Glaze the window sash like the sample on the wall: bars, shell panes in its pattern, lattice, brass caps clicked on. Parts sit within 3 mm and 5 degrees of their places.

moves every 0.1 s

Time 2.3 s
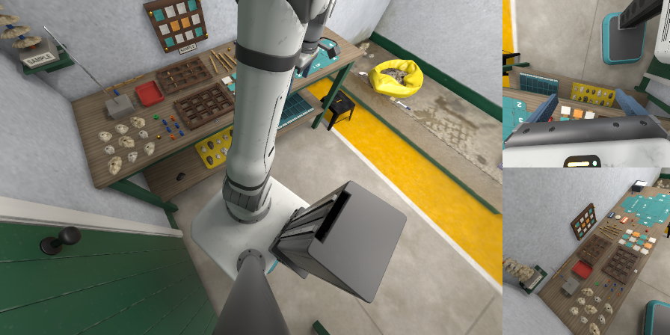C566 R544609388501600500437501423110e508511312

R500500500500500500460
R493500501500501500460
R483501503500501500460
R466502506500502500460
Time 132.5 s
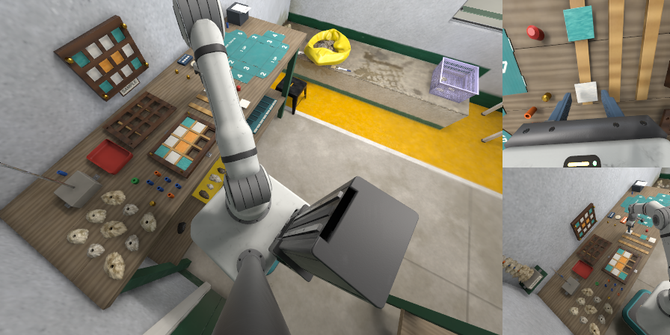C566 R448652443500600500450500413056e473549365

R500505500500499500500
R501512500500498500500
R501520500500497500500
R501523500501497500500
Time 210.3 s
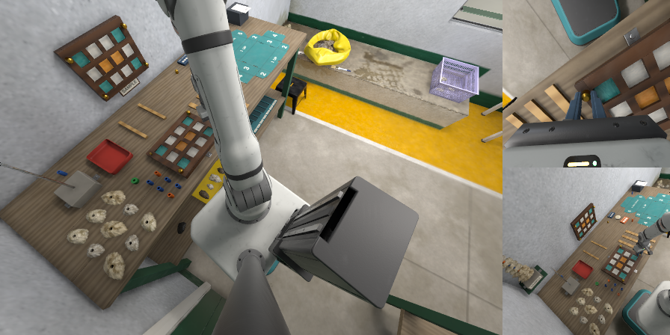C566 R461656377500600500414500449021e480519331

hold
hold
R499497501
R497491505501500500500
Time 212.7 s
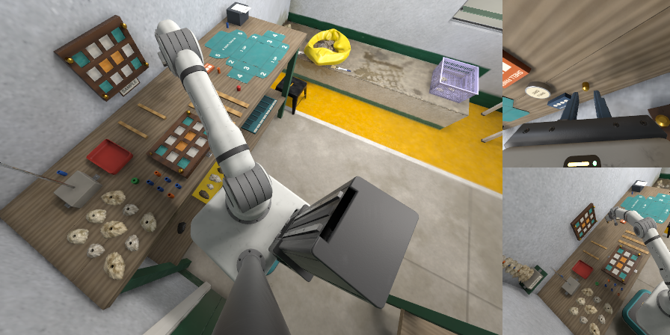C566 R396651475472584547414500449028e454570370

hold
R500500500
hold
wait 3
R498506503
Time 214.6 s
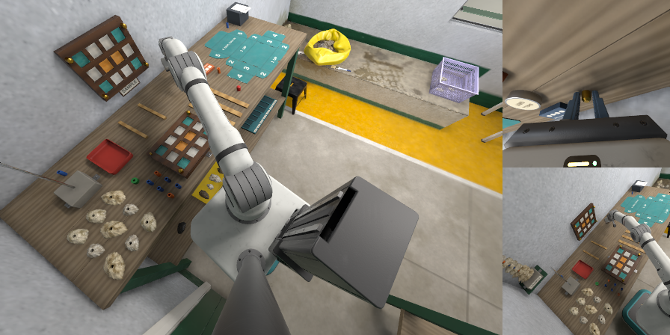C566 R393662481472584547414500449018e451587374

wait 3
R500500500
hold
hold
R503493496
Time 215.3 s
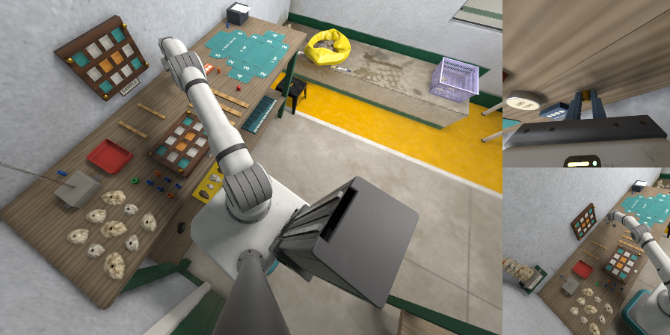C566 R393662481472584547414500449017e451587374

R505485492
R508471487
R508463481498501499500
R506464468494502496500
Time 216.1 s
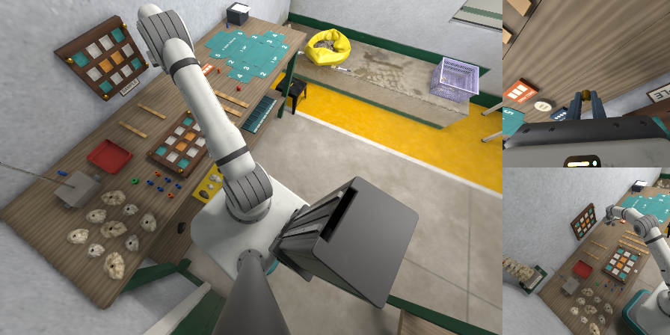C566 R397643451486595528410500457017e452558362

R500491425484508492500
R499495426489508495500
R499498427494508498500
R498500427497508499500
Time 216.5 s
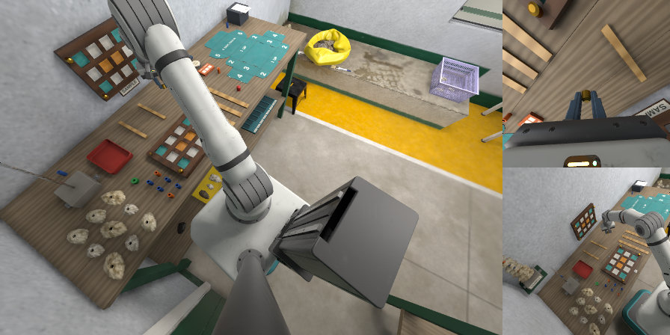C566 R396641422494598517406500467017e451543349

R498500428499508500500
R498499429499508500500
R499499429499508500500
R498500429500508500500
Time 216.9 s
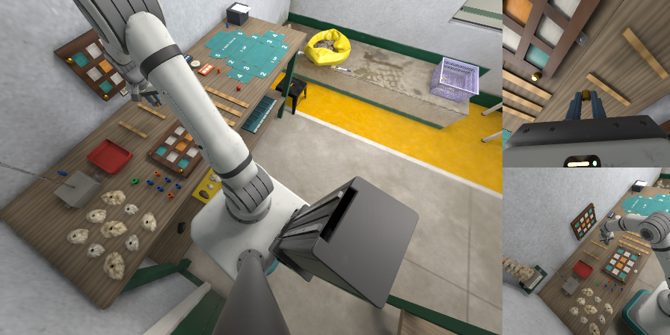C566 R395641394496598517403500478017e452531333

R498501429501508500500
R498502430504508500500
R498504433508508501500
R498506438514507502500
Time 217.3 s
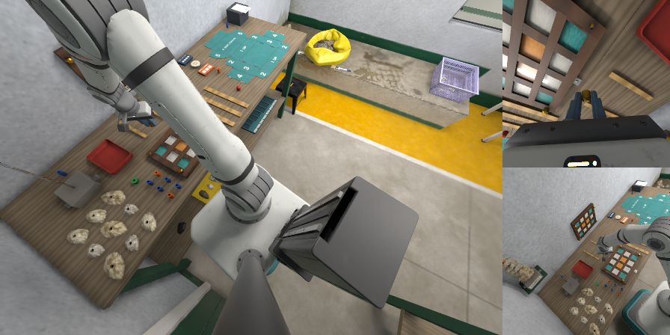C566 R394642367497597526401500488017e453523318

R498508444517507502500
R499510447519506502500
R498512449519506501500
R499512460515505501500
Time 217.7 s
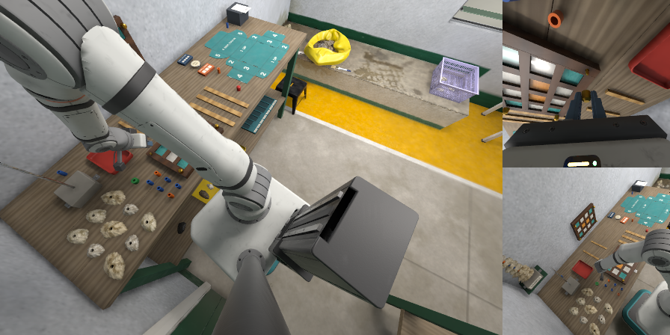C566 R393647345498587550400500496017e449521303

R499510476509504501500
R500507491504502501500
hold
hold
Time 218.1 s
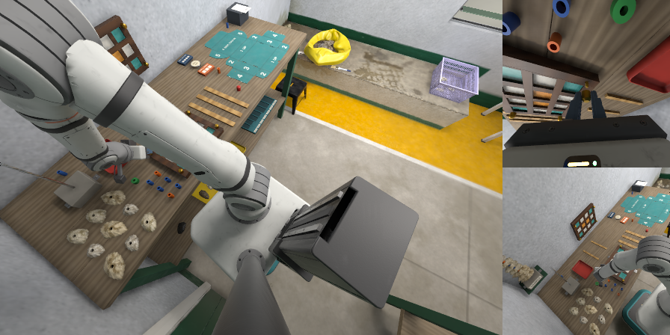C566 R393649341499584555400499498017e445523298

hold
hold
R500500500
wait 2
R500500500
R499501501
R499503502
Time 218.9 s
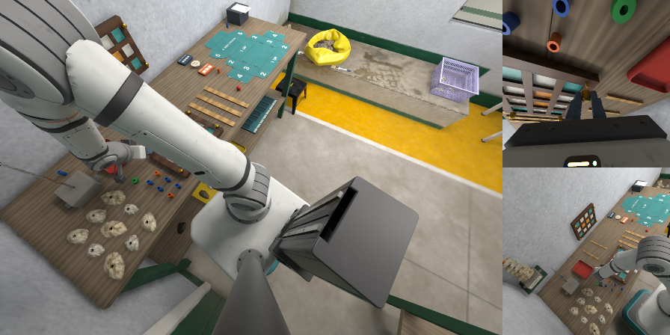C566 R393649341499584555400499498017e444523299

R498506502
R499508501
R499509500
R500507500
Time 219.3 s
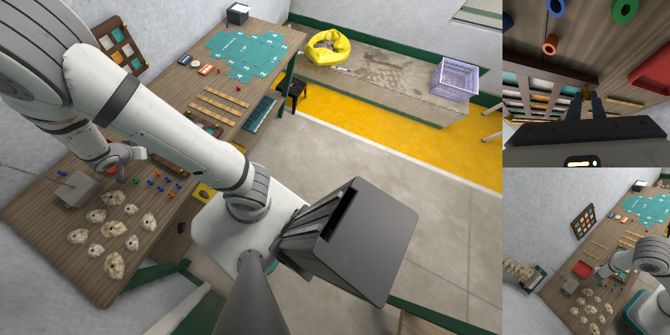C566 R392652342499584555400500498017e442525299

R500504500
hold
hold
hold
R501502501
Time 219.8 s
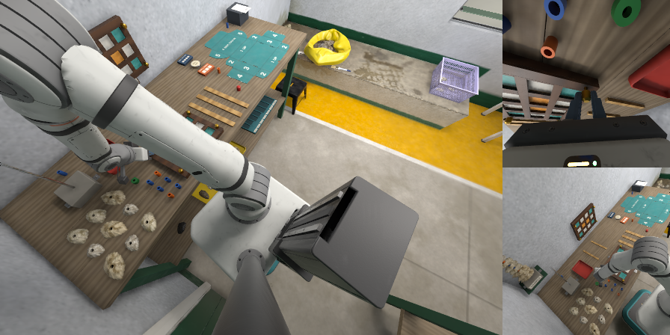C566 R392653342499584555400499498017e441525300

R501504501
R501505501
R500505501500501499510
R500503501500501499508
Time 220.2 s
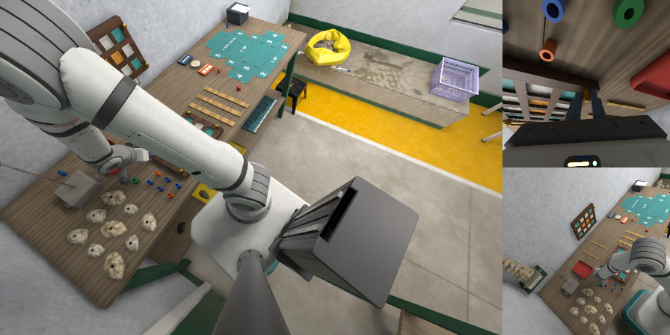C566 R392655342499584554400500499018e440526300

hold
hold
R500499500
R500494500
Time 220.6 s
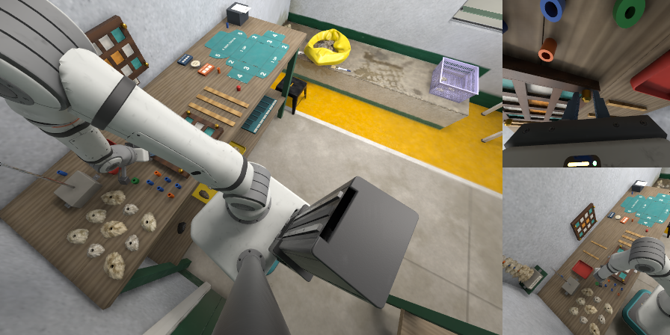C566 R392655342500584554400500499025e440527300

R500489500498500500500
R501487499489500500500
R501490499480500500500
R500494500473500500500
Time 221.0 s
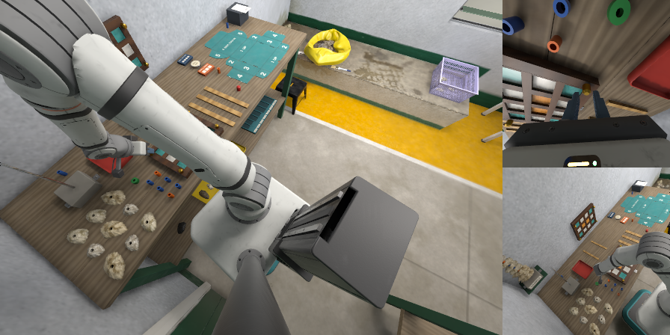C566 R393651342500592539400500499025e445523302

R500499500471500500500
R498501499472500500500
R499501499477500500500
R499500498483499500475
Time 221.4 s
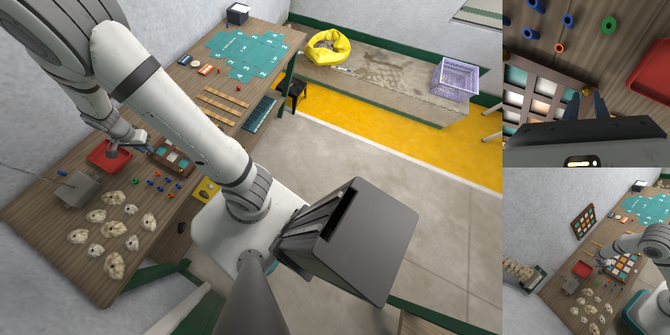C566 R392651342500600505400500499025e448523311

hold
hold
hold
hold
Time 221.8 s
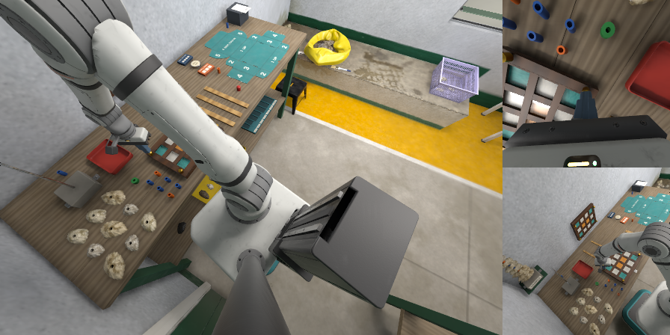C566 R392651342500600501400500499000e448524313

R500500500
hold
R500502500
R500504500
R500507500
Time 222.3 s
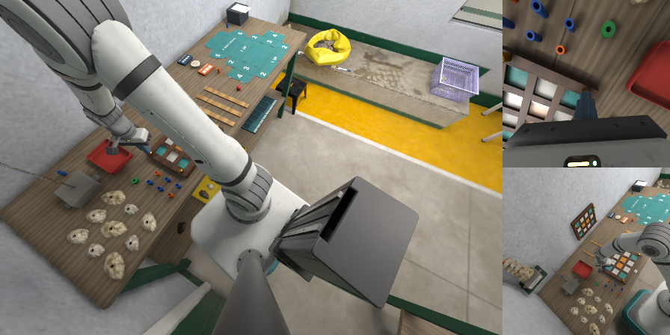C566 R392652342500600501400500499000e448524313

R500508500
R501509500
R500511500
R500513500
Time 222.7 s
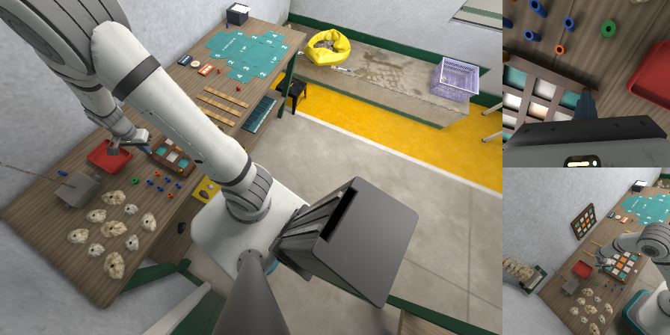C566 R391653342499600501400499499000e446525314

hold
R500514500
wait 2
R500509500
R500505500
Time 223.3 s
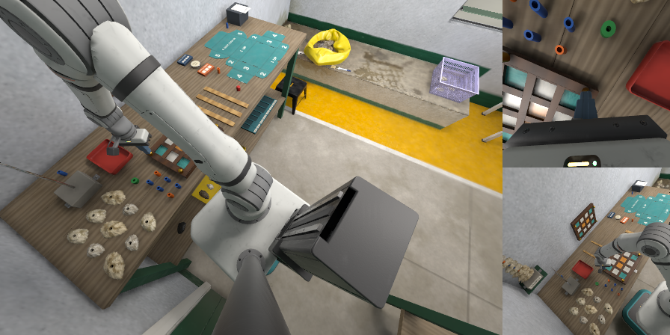C566 R392652342500600501400500499000e447525314

R501501500
R501497500500500500525
R501496500
hold
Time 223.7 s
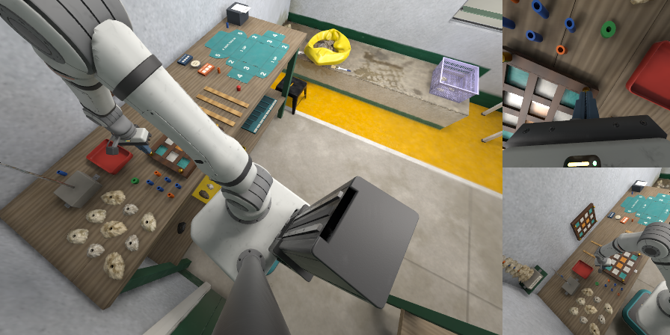C566 R392651342500600501400500499006e448524313

hold
hold
hold
hold
R500504500
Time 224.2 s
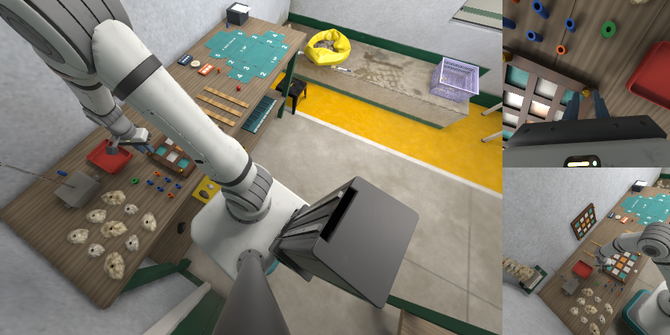C566 R392651342500600501400500499025e448524313

R500507500
R500510500
R500509500
R500506500
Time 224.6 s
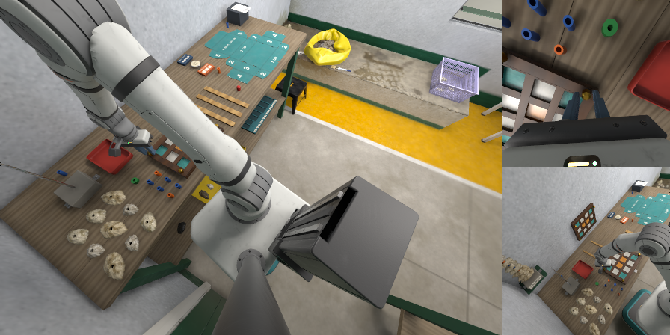C566 R392655342500600501400500499025e446525314

hold
hold
R500500500500500500475
hold
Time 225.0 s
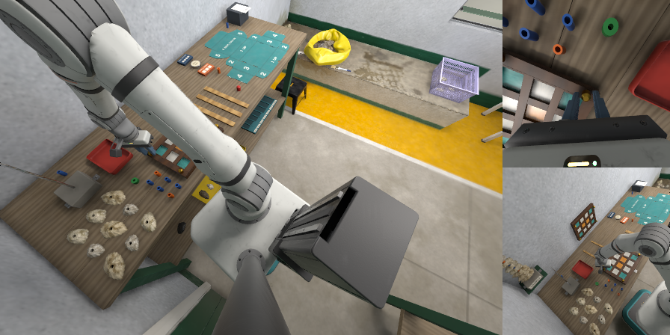C566 R392655342500600501400500499021e446526314

hold
hold
hold
hold
hold
R500499500
R500498500
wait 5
R500500500
hold
hold
hold
R500500500500500500511
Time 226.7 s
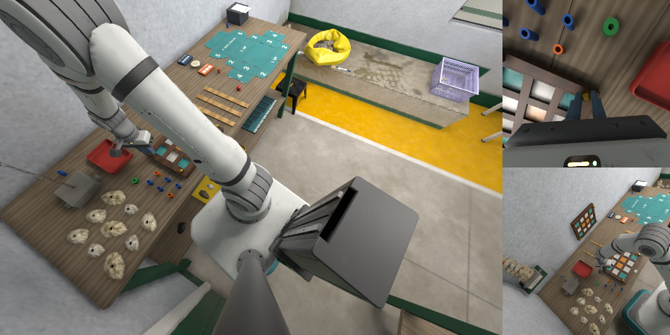C566 R392655342500600501400500499017e446526314

hold
hold
hold
R501496500
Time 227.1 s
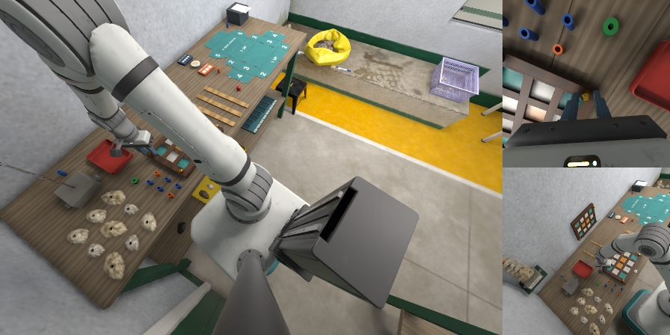C566 R392655342500600501400500499028e446526314

R500488500
R501478499500499500500
R505468498500496500500
R513462498500491500540
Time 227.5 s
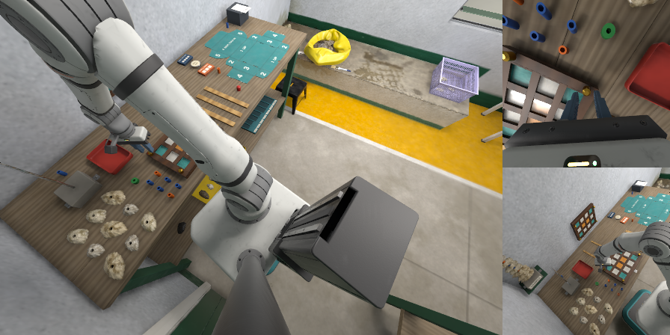C566 R393648341500600501400500496028e451522312

R527463497500482500540
R537468495499474500540
R544471493499468500540
R546472493500467500532
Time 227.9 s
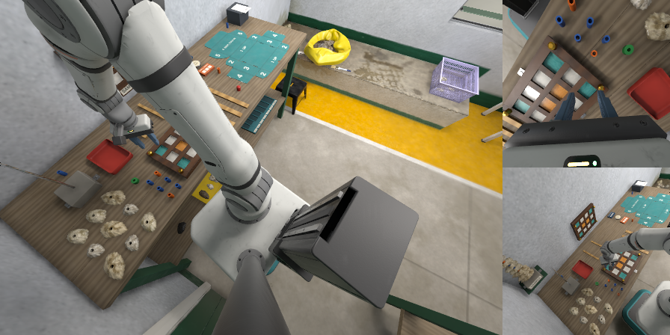C566 R406634339499600500406499465047e467514305

R547472493500466500500
R547472493500467499500
R546473493500467499500
R541475494500470499500
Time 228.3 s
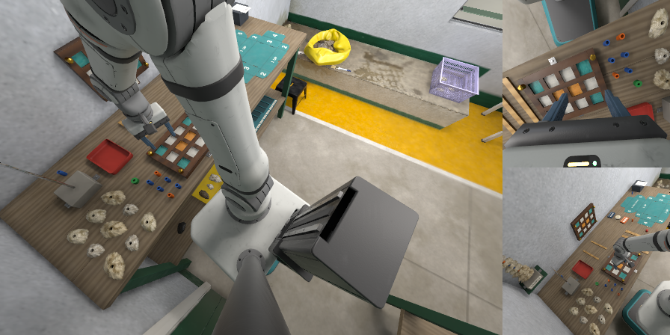C566 R425623336499600500432500427070e486508296

R532481495500477500500
R520488498500485499500
R509495499500493499500
R502498500
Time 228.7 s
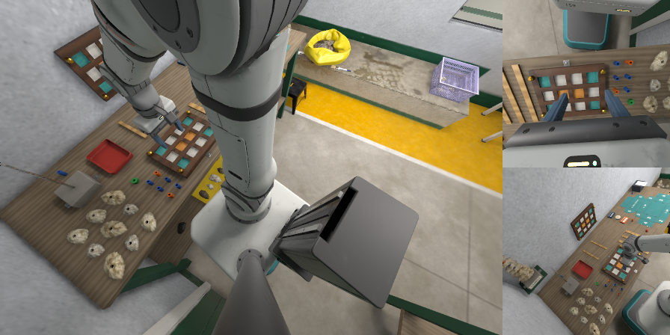C566 R434618335500600500451500413070e496507289

hold
R500500500500500500500
hold
hold
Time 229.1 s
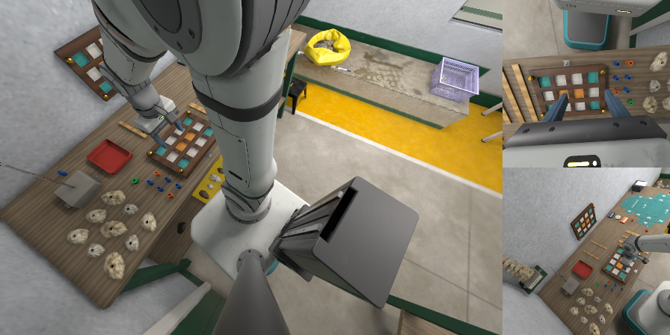C566 R434618335500600500451500413070e496507289

hold
hold
hold
hold
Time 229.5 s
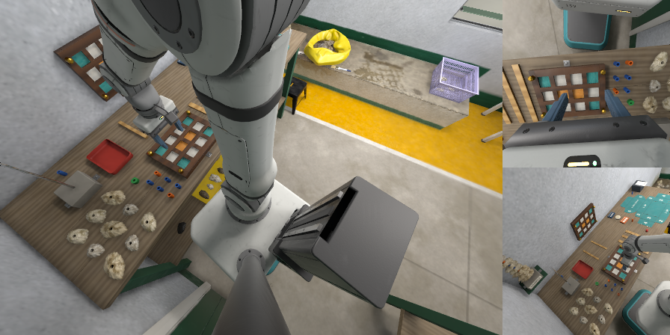C566 R434618335500600500451500413070e496507289

done
